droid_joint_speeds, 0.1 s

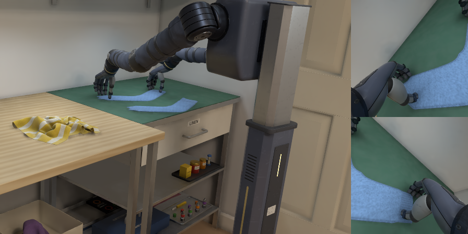R joints 58 6 -22 25 31 -45 -16, 761 -193 816, 0 0 -100, 96 27 1, 50, tips 15 14 124, 21 79 125, 4 79 125, -12 80 122, -28 82 109. L joints 55 2 -36 36 24 -48 10, 747 109 816, 1 0 -100, -98 18 -1, 51, tips 15 -14 124, 21 -79 125, 4 -80 125, -12 -80 122, -28 -82 109. Torso joints 732. Base. Camera -977 1244 1336, 71 -65 -28, -65 -75 9

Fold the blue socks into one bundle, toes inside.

[0.06, -0.03, 0.01, -0.14, 0.03, 0.06, -0.06, 0.48, 0.000, 0.000, 0.000, 0.000, 0.000, 0.000, 0.000, 0.000, 0.000, 0.000, 0.000, 0.000, 0.000, 0.000, 0.000, 0.07, -0.06, 0.01, -0.17, 0.02, 0.07, -0.05, 0.47, 0.000, 0.000, 0.000, 0.000, 0.000, 0.000, 0.000, 0.000, 0.000, 0.000, 0.000, 0.000, 0.000, 0.000, 0.000, -0.001, 0.000, 0.000, 0.00]
